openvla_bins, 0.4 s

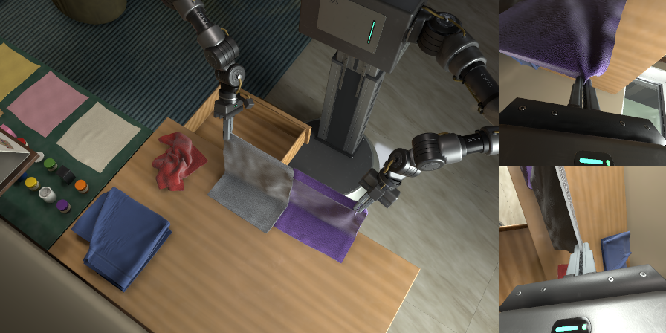R -73 -105 1584, -5 89 45, -47 38 -80, 3. L 333 124 1457, -49 65 59, 74 67 -12, 4. Base. Camera 2482, -3 -45 -89

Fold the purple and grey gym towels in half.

111 135 89 105 113 143 0 110 136 89 102 116 131 7 128 128 128
